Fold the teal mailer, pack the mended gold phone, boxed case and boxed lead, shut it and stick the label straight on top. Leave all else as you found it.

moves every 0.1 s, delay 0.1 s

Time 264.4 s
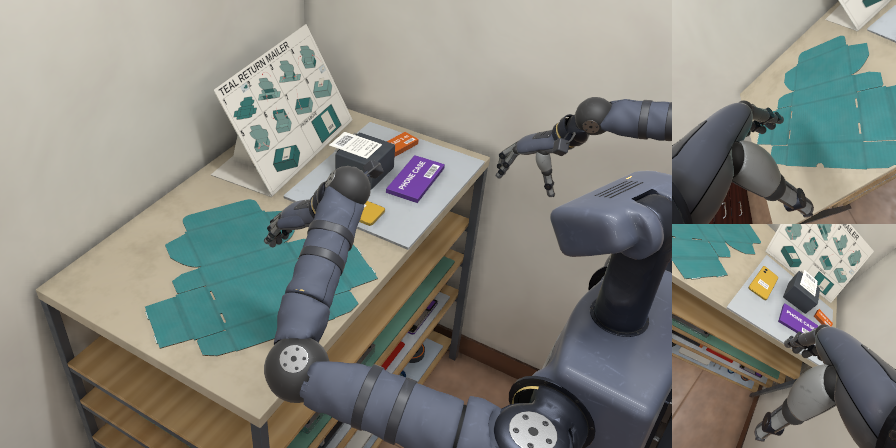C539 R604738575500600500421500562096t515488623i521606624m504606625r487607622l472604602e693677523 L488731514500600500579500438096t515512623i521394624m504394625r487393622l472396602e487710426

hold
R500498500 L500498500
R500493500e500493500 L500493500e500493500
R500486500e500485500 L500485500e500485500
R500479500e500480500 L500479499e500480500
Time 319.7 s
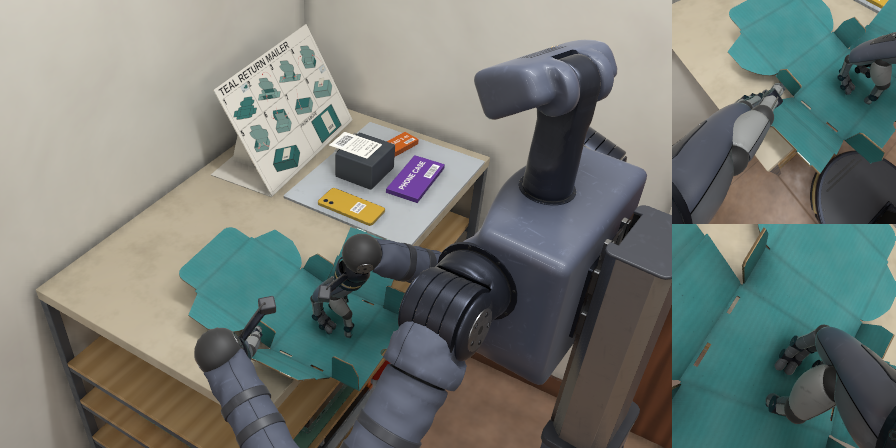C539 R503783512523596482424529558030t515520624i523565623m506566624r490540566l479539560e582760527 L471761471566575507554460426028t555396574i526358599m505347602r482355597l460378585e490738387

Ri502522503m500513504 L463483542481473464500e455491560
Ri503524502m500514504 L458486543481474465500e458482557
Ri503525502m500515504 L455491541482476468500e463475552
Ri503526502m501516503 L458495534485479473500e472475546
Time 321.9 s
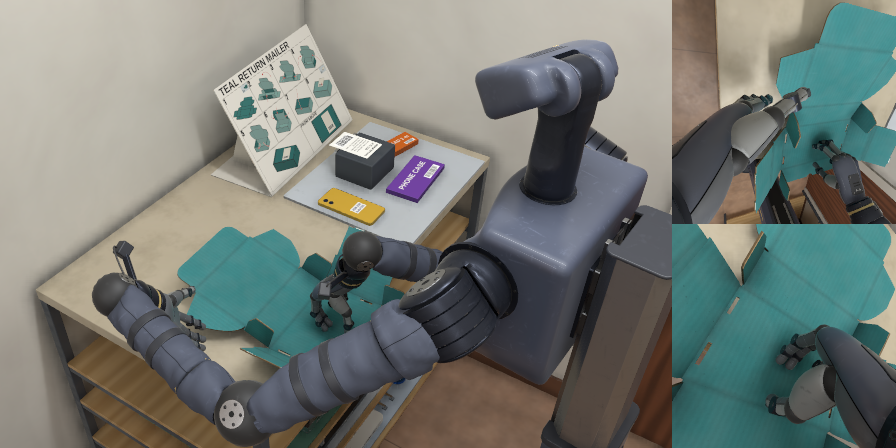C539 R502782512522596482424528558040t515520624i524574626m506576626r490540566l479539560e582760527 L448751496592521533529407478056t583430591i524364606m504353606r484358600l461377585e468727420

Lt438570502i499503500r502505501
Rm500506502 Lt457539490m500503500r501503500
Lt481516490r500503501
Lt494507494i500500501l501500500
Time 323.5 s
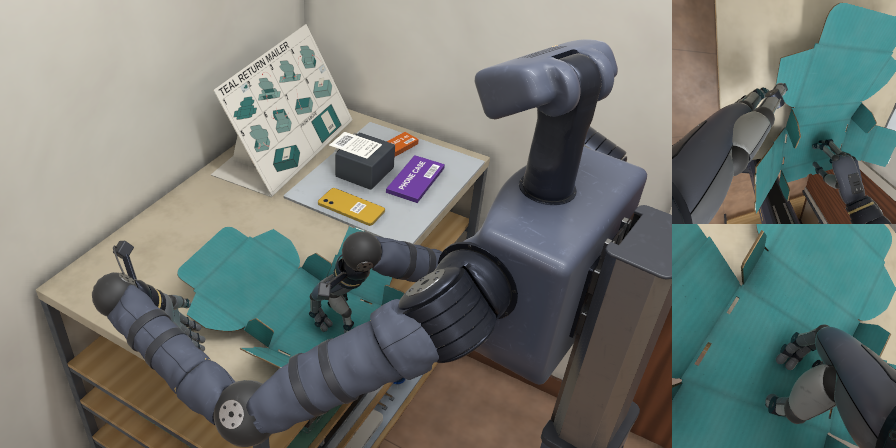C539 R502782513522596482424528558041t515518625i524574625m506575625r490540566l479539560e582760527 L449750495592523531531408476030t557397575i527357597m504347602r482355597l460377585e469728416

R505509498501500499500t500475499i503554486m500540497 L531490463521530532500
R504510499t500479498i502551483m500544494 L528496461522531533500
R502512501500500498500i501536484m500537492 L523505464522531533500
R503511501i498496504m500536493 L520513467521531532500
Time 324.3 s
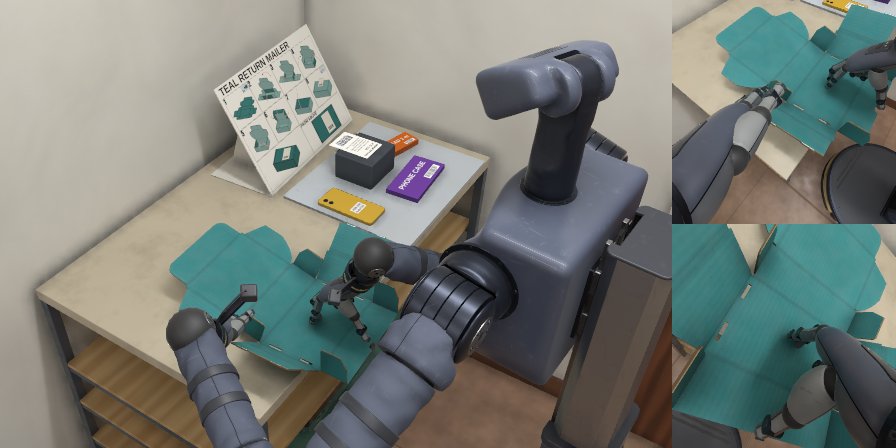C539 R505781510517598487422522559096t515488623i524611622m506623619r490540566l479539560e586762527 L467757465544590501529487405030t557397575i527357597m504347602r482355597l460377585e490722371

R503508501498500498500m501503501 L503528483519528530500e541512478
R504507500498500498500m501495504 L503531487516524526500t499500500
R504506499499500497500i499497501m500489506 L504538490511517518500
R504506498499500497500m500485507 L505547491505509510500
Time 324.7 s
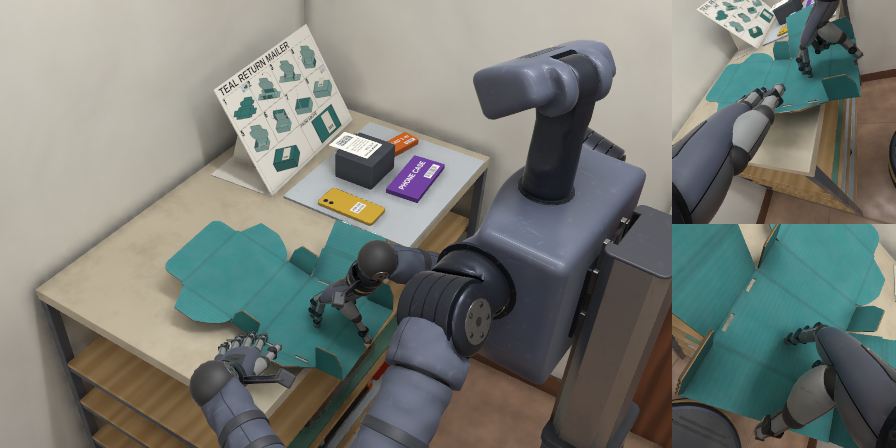C539 R506782510515598487422520559096t515488623i524609623m507631617r490540566l479539560e587762527 L467767459510598515494515401030t556396575i527357597m504347602r482355597l460377585e503726365

R505505497499500498500i499495502m500480508 L504552490501504504500
R506505497499500498500m500476508 L499551488
Rm499473508 L496542490
Rm500472506 L498528495
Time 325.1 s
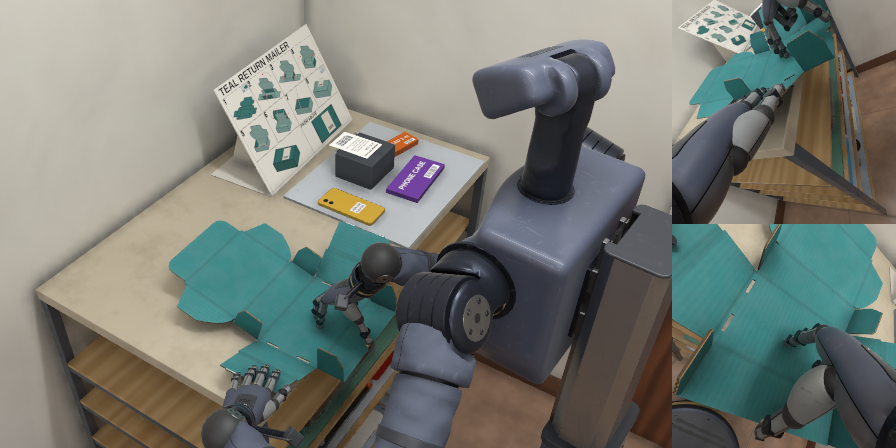C539 R507782510514598489422518560096t515488623i524605625m507624621r490540566l479539560e588762527 L467788455502598519485519403030t555396575i527357597m504347602r482354596l459378586e512734366

R505502499498496498500i500501499m500472505 L499514499r500501501
R508494501499491499500i500502499m500474504
R512491499500490500500m499484502 Lm501501502
R517493493m500503500
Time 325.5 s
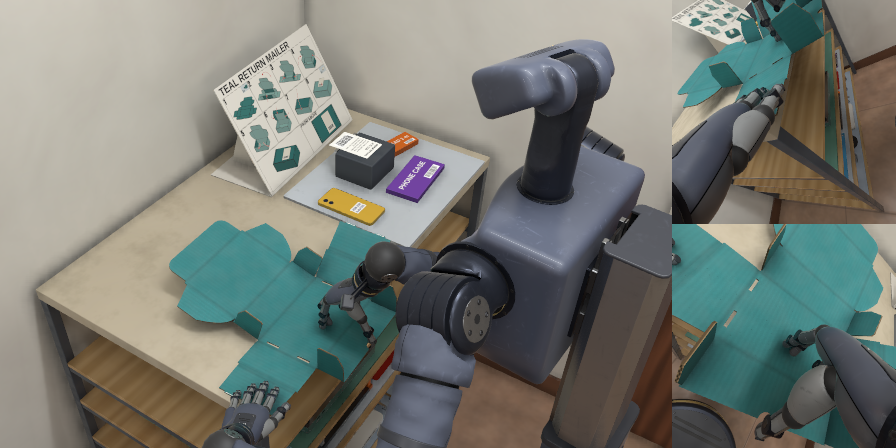C539 R509780510514599491417517553096t515488623i524605624m506593627r490540566l479539560e591763529 L467796454503598519484519403030t555396575i527357597m504345600r482355598l460378585e514737368

R518501489m500513499 Lm501502503
R511506493m500514498 Lm501501501
R504510498 L503486501500500500500
R500514501 L507460503502499500500
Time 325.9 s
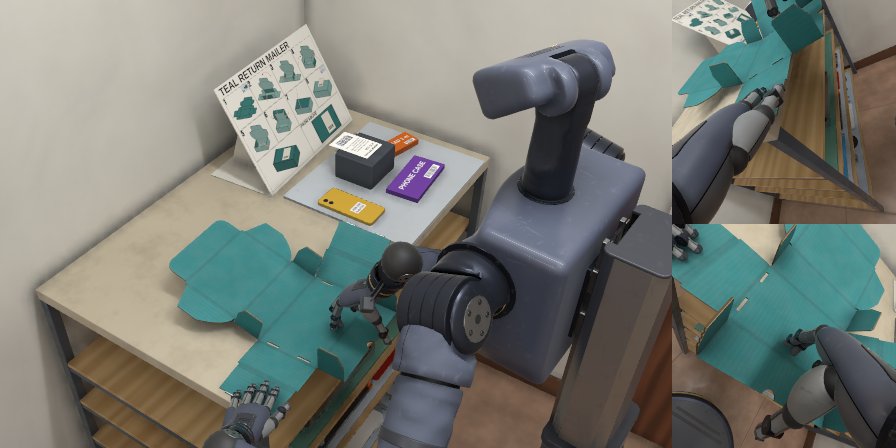C539 R515781506514599491416517551096t515488623i524606624m506604626r490540566l479539560e596764528 L467795454503598519485519403030t555396575i527357597m505346601r482355598l460378585e514736367

R499513501m500501500 L517446503503497500500m500501501
Rm501504501 L530452500503496499500
L546470496504494499500m499500500
Rm501506502 L562490491506493499500
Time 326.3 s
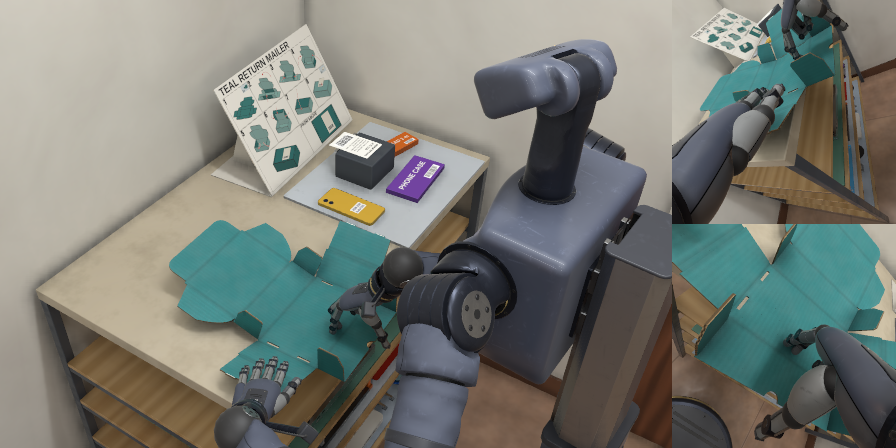C539 R514782507512599493415514551096t515488623i524606624m506603624r490540566l479539560e597764529 L477775454502597524489524403030t555396575i527357597m505347602r482355598l460377585e524728359

Rm501507502 L573505490506492499500
Rm501509501 L575514495506492499500
Rm502509501 L570522506506493499500
Rm502509500 L562531519506494499500e567496521
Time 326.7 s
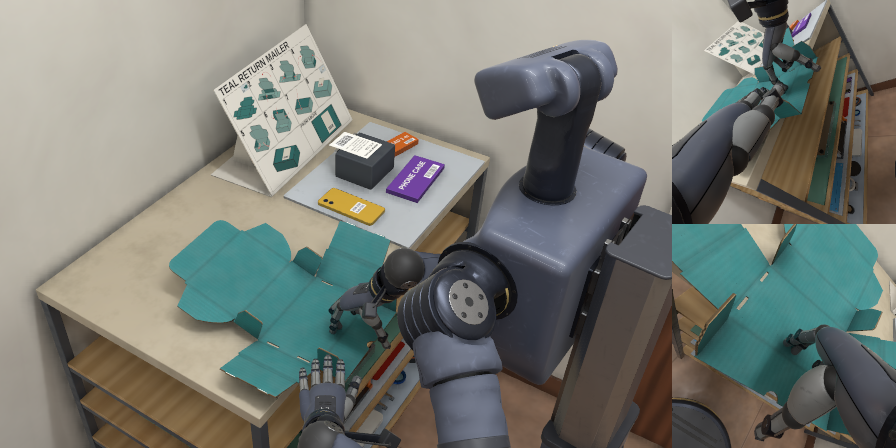C539 R514782507511599493415513552096t515488623i524606624m506603625r490540566l479539560e597764529 L504777451499595532499532405030t555396575i527357597m504346602r482355598l460377585e553724356

L551533525505495500500
Rm502510500 L540529523503496500500
L526520516502498499500
Rm501511500 L511509508
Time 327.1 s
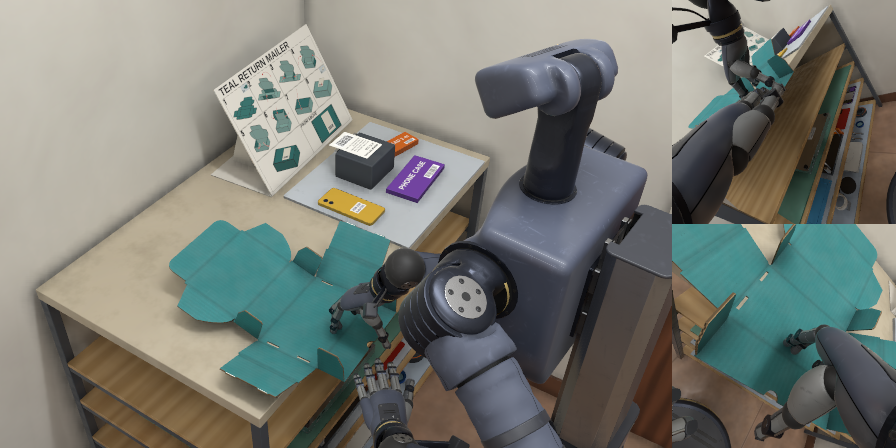C539 R514782507511599493415513552096t515488623i524606624m506603625r490540566l479539560e597763529 L529790461496592538507539408030t555396575i527357597m504346602r482355598l460377585e578724367

Rm501512500
hold
Rm502513499
Rm502514498
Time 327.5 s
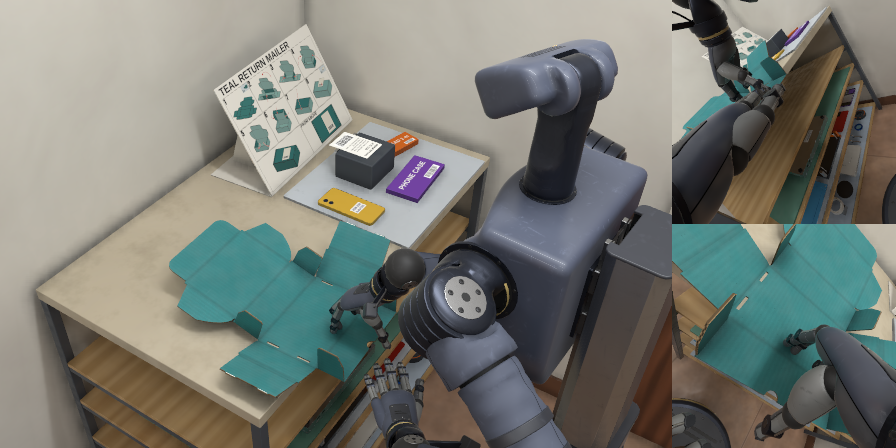C539 R514782507511599493415512552096t515488623i524606624m506604626r490540566l479539560e597764529 L531791462496592539507539408030t555396575i527357597m504346602r482355598l460377585e578724367

Rm502514498
Rm502515498 L498499500
hold
L499500500
Rm502516497
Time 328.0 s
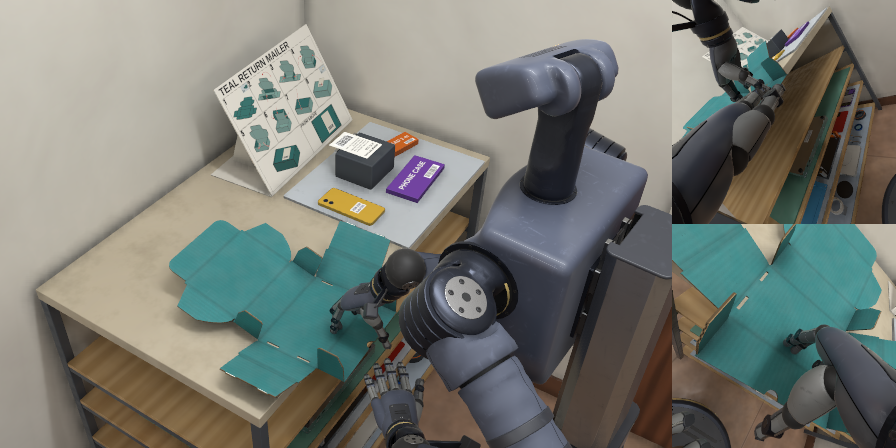C539 R514782507511599493415513552096t515488623i524606624m506604626r490540566l479539560e597764528 L531791462496592539507539408030t555396575i527357597m504346602r482355598l460377585e578724367

hold
Rm502517497
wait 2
Rm502517496
hold
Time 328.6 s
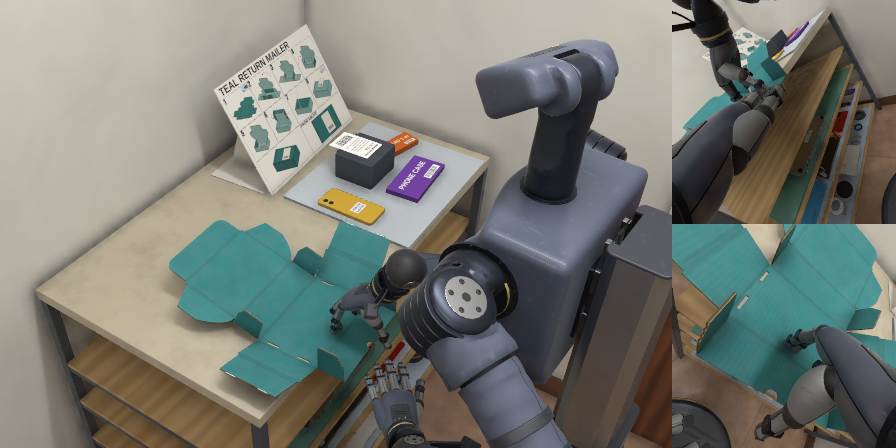C539 R515782506511599493415513552096t515488623i524606624m506605626r490540566l479539560e597764528 L531791462496592539507539408030t555396575i527357597m504346602r482355598l460377585e578723367

Rm502517496
hold
Rm502513498
hold
hold
Rm502512498
Rm502512499
Rm502511499
hold
Rm502511499
Rm502510499
hold
hold
Rm501510499
Rm501509499
hold
hold
hold
Rm501508499
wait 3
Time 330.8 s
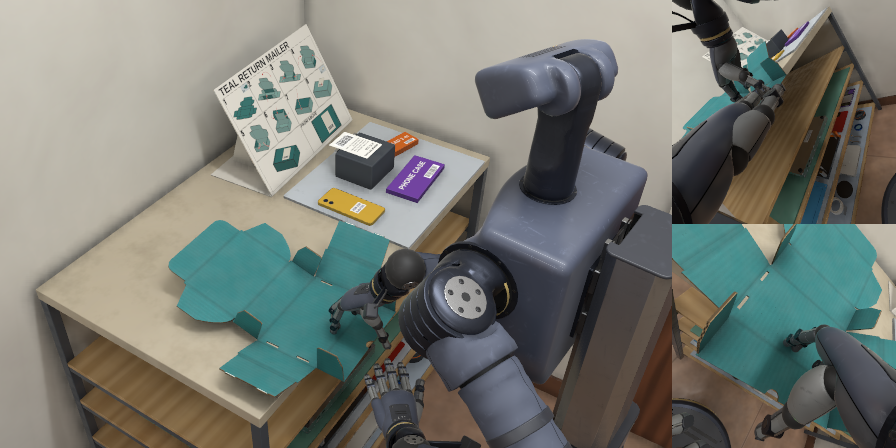C539 R514782507511599493415512552096t515488623i524606624m506607625r490540566l479539560e597764529 L531791462497592539507539408030t555396575i527357597m504346602r482355598l460377585e578723367

hold
Rm501508500
Rm501507500
hold
hold
hold
hold
Rm501507500
hold
hold
Rm501506500
hold
hold
hold
hold
hold
hold
hold
hold
Rm501505501
hold
hold
hold
hold
hold
hold
Rm501506500
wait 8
Rm501505499
hold
hold
hold
Rm501505501 L499500501
hold
hold
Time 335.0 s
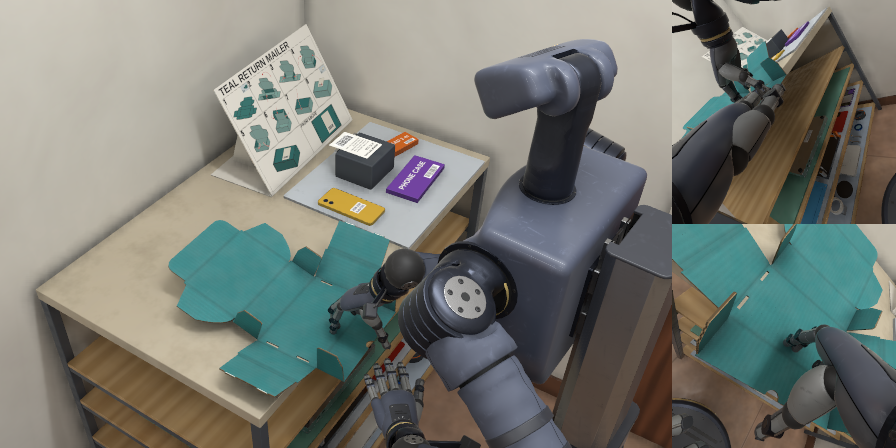C539 R514782507511599493415512552096t515488623i524606624m506606625r490540566l479539560e597764529 L531791462497592539508539408030t555396575i527357597m504346602r482355598l460377585e578723367

Rm501505501
hold
Rm501505501
hold
Rm501505501
hold
Rm501505501
hold
Rm501505501
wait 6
R503498503497500495500 L492520507503500500500e493516506
R502488506 L486539513506500500500e486532514
R490488511m500501499 L484546515507501500500e485537521
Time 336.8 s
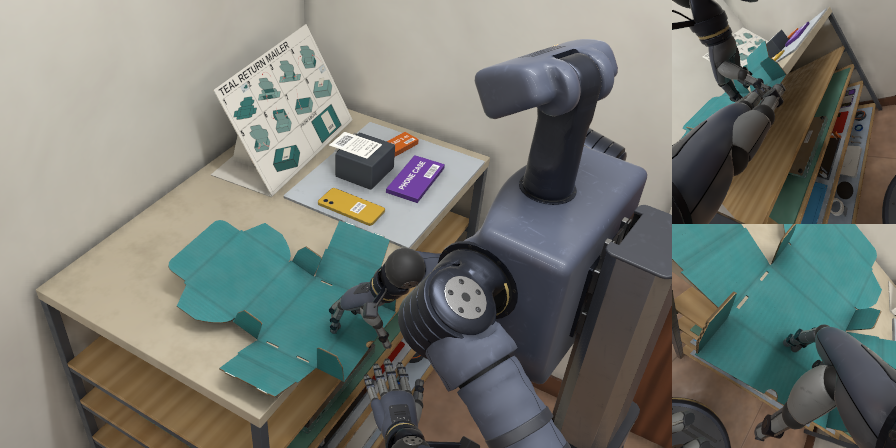C539 R515781507513599493416515552096t515488623i524606624m507611626r490540566l479539560e596764529 L529797464496591542507542410030t555396575i527357597m504346602r482355598l460377585e575730370

R482496512m499496499 L485542514506501501500
R486505509499501499500m499496499 L484526514504499501500
R494510504m499497500 L482508514501498500500
R498513501e504500504 L481500514500498500500
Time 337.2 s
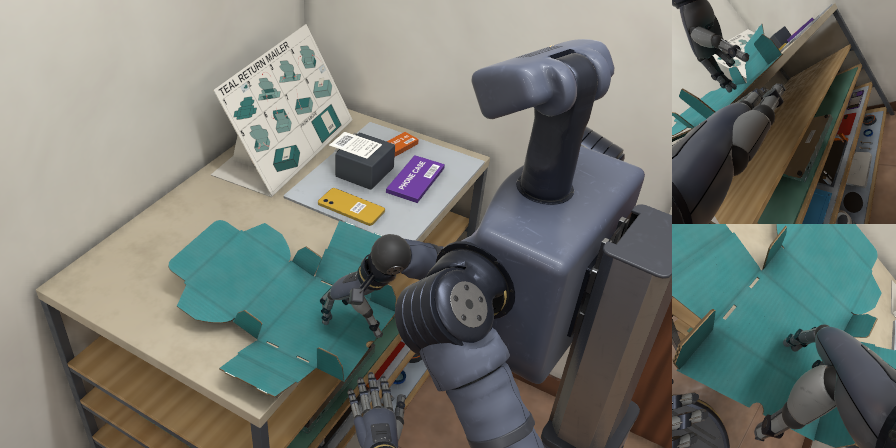C539 R510780511515598491416518552096t515488623i524606624m507607625r490540566l479539560e591762530 L522811470496587549507549413030t555396575i527357597m504346602r482355598l460377585e569742378

R499514501 L482496513500498500500
R501513501 L488479509
Rt500509502i500492502m501495501 L493462505
R501511500499500498500t500517501i500484501m500487501 L491461505
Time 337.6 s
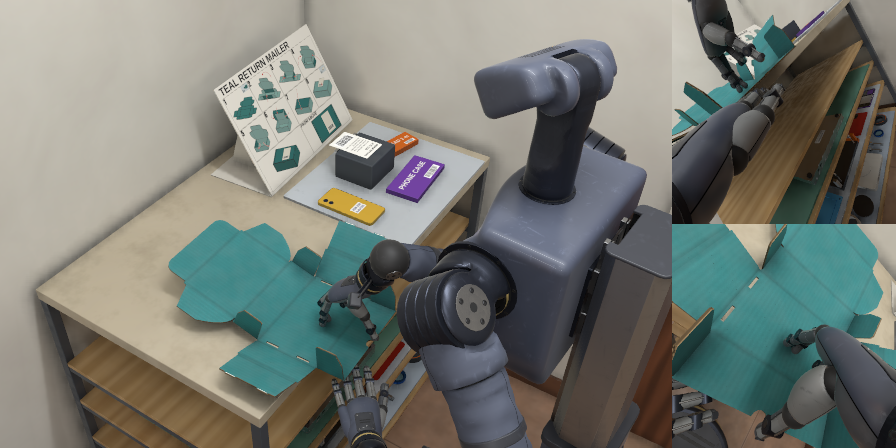C539 R509782512512599492416514552096t515488623i524605624m506604624r490540566l479539560e593762531 L516804475495587548509549413030t555396575i527357597m504346602r483357600l460377585e565742376

R500511501t500516501i500485501m500485501 L488470508
R500511501499499497500t500511500i500489500m500485502 L490481507
R502510500499499497500t500513500i500487500m500485501 L494490505r499495495l499495496
R503510499t500514500i500487500m500486501 L497495503r498495494l499494495
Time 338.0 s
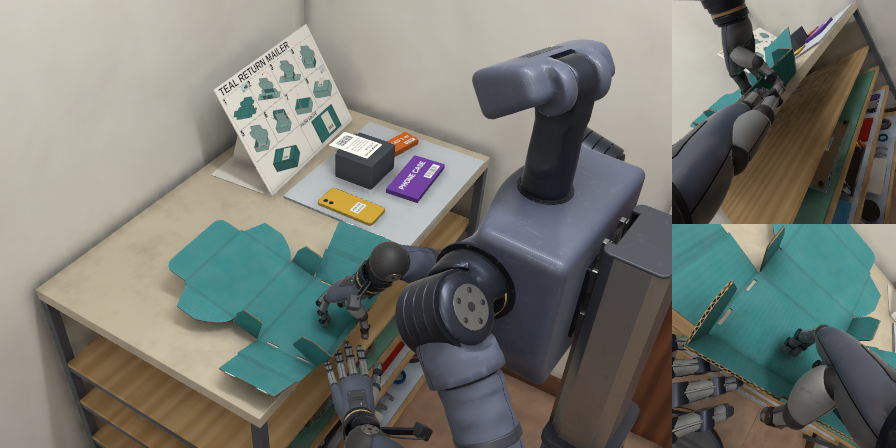C539 R507782513510599494416512552074t515505624i523592625m506597624r490540566l479539560e592762531 L512795476496588548510548413030t555396575i527357597m504346602r484359602l461382589e563742374

R502511500498500497500t500507500i500487500m500487501 L497497503r498495494
R502511500499500498500t500503500i500487501m500488501 L497497503r498496495l500497496
R502511500t500502500m500489501 Lr497495494l500496495
R502511500499500497500i500495500m500495500 L498498502
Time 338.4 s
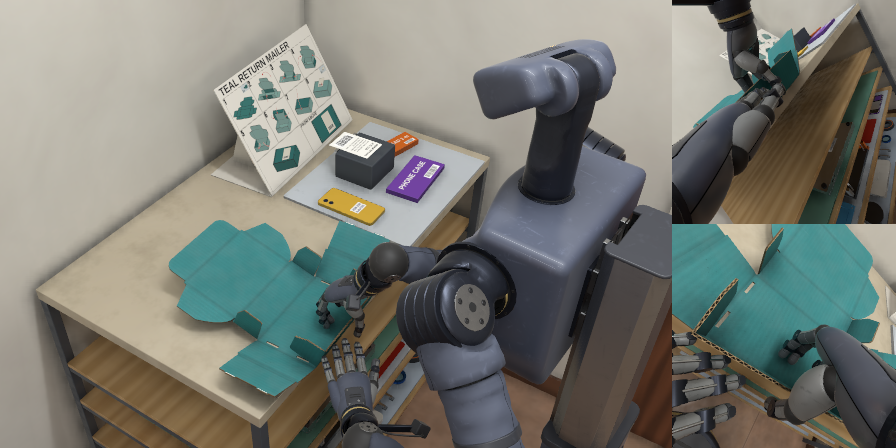C539 R506783513508600494416509553050t515516625i524583626m506580625r490540566l479539560e593762532 L511794477495587548510549413030t555396575i527357597m504346602r484357599l460379588e562743375

R502511500499499497500t500503500m500496500 L497498503r496495494l500495494
R501512500500499497500i500495500 L497498503r496496495
R501511501500500497500 L497495499499500500500
R501511501i500495500 L493482480495502500500r497497496l500497495e497487484
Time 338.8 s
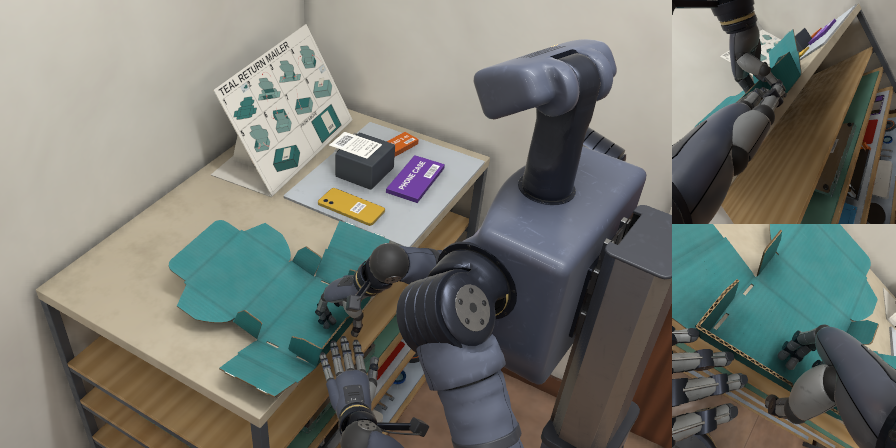C539 R505783514506600495415508553042t515519625i523580625m506574625r490540566l479539560e593762532 L511793477495587548510549413030t555396575i527357597m504346602r483354596l460376584e561743374

R500511501i500495500 L487469460490504500500e490474470
R500510501t500502499i500499500m501500500 L475466457489502499500r496499497l500501500e480475469
R500510501t500508499i500498501m500498500r500500498l500500499 L463471465490500498500r500502502l500501501e471484477
R498510502498499494500t501513498i500496500m500496499r500500497l501500497 L450477477491497497500r502503504
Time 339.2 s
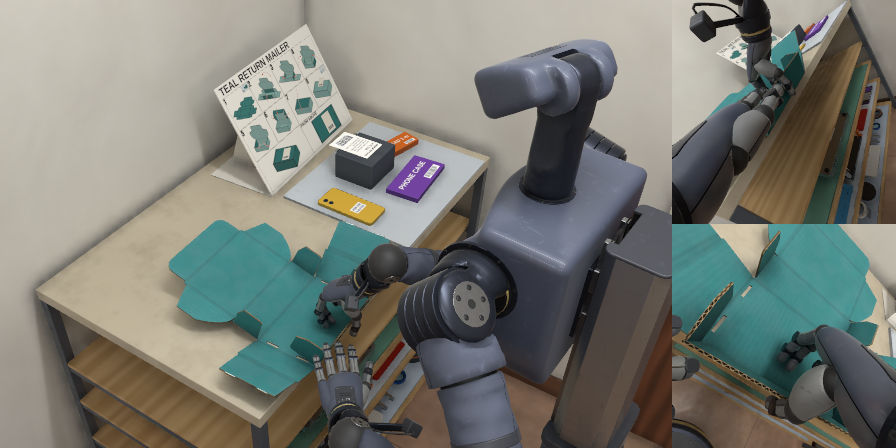C539 R504783514506600495415507553042t515518624i524577624m506572625r490540566l479539560e593762532 L506782464496592539507539408030t555396575i527357597m504346602r480351593l460376584e557735365

R497509503496499492500t501514498i500495500m500495499 L442482488491493495500l500499499
R497509503495500490500t501510498r500500497l501501497 L449484497490488489500r502502503
R498508503495500490500t500505499i500499501m500499500r500500497l501500497 L463483504487484481500l500499499e449512511
R498508503496500490500t500503500i500501502m500501501l500500498 L478482513485480472500l499499498e448521525
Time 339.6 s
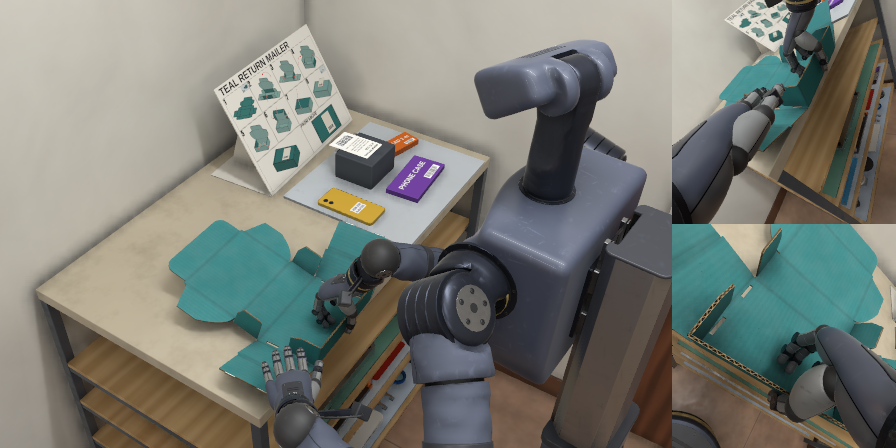C539 R503783515513599491416516552030t515524624i523572623m506567624r490540563l479539556e588761532 L483772457505597524523522405030t555396575i527357597m504346602r482355597l460376585e532737364

R498508503496500491500t500502500i500503502m500502501r500500497l500500498 L487480521483476465500e440520533
R498508503495500491500t500502500m500502501r499501498l500501499e488496503 L487478528482474462500e429511538
R498508503495500491500t500502500i501506502m500502501r499501500l500501500e488495506 L483478532481473462500l500499499e426501542
R499508502497500493500t501502500m500503501l500500501e492496504 L476479534482473463500e432495546
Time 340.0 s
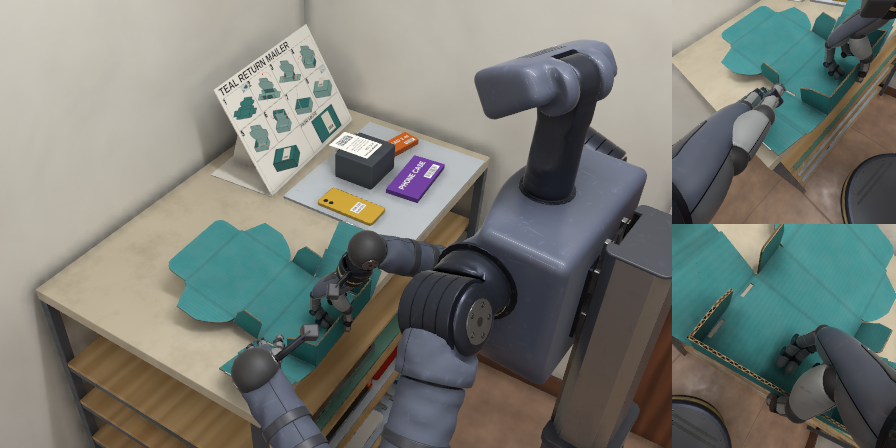C539 R502783516521597485418526551032t515521624i523569624m506568624r490541560l479540554e583759533 L478763466548587510555478419030t555396575i527357597m504346602r483355598l460378586e503742380

Rt501502500r500500502l500500502 L471480535483474464500e443494551
R502508501i501509502r500500502l500500502 L465481537483475463500l500499498e446484549
Rr500500503l500500502 L458484540483474462500e448474546
L452489537483475465500e455470543
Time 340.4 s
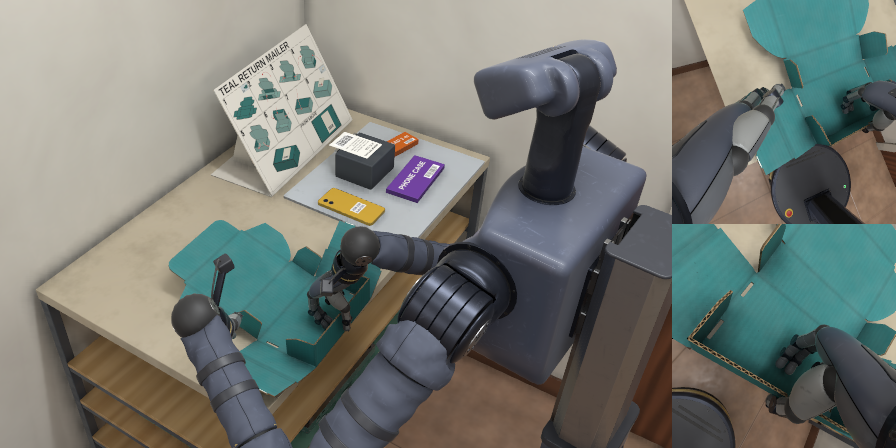C539 R501783516523596484418528550033t515520625i523568624m506568624r490541562l478540556e582759534 L467753481584551516553429454030t555396575i527357597m504346602r483355598l460377585e479735401

Rt500502500l501499502 L452495533485477468500l500499499e466475545
Rr500500501 L455497529486478471500e475478544
Rm500504501 L471499519491486482500l500498498e486485530
L488500507496494494500l499498498
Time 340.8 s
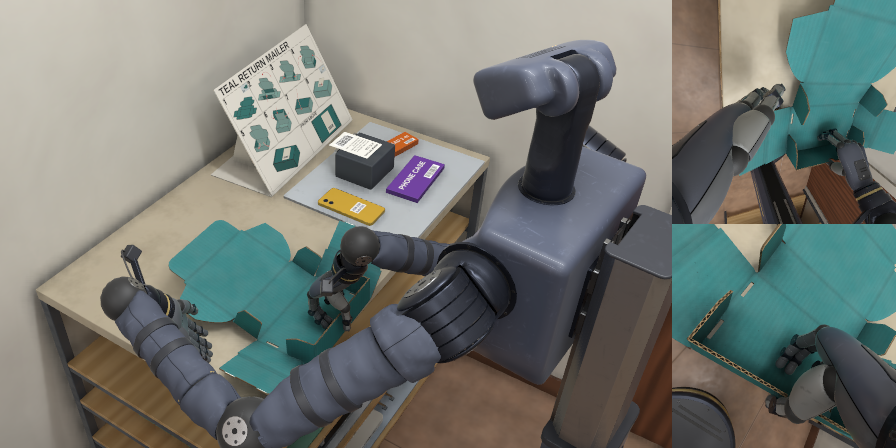C539 R501783516524596484418528550034t515519625i523568623m506567624r490541564l479539558e582759534 L448749495591515538522404485030t555396575i527357597m504346602r483355598l460377585e467726418

hold
hold
Ll500501501
Rr500500501
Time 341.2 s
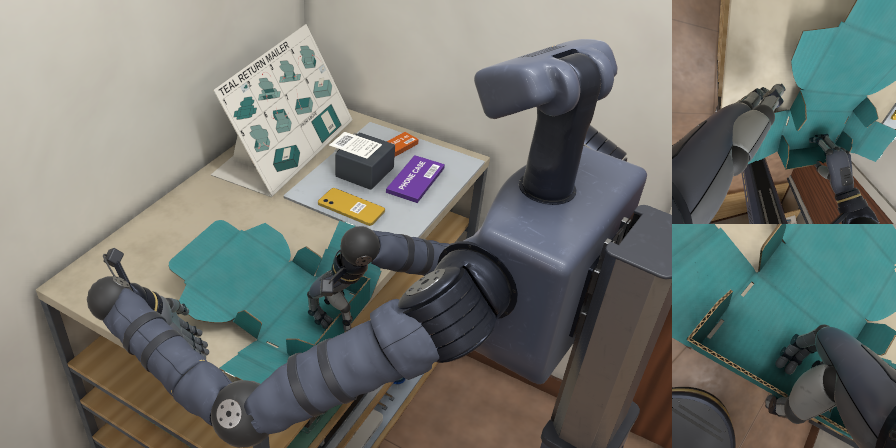C539 R501783516524596484418528550034t515519625i523568623m506568624r490541564l479539558e582759534 L447749495590514540521403487030t555396575i527357597m504346602r483355598l459376584e467726418

L499502501
L499502501
hold
hold
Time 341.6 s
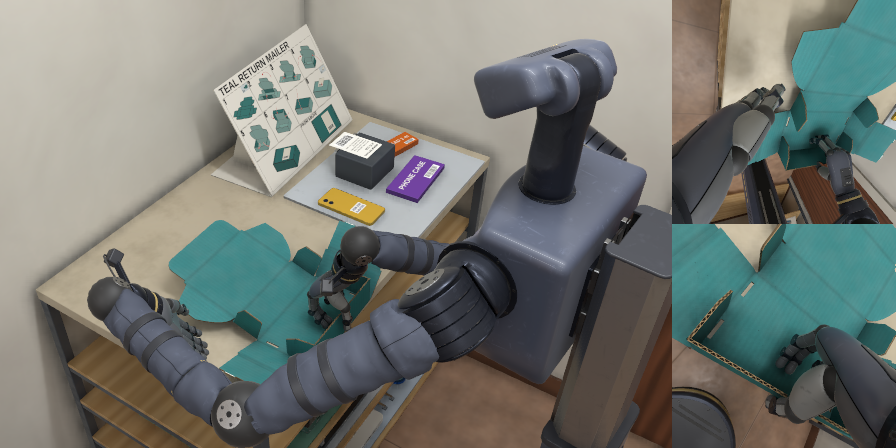C539 R501783516524596484418528550034t515519625i523568623m506568624r490541565l479539558e582759534 L447749495590514540521403487030t555396575i527357597m504346602r483355598l460377585e467726418

Lt503501500
Lt522518507i498503503m500503502r500501500
Lt530550524i496508507m500506504r501502501l502500500
Lt512582537i495511509m500517506r503507504l505499499
Lt470600533i496510507m500515503r504511506l507498499
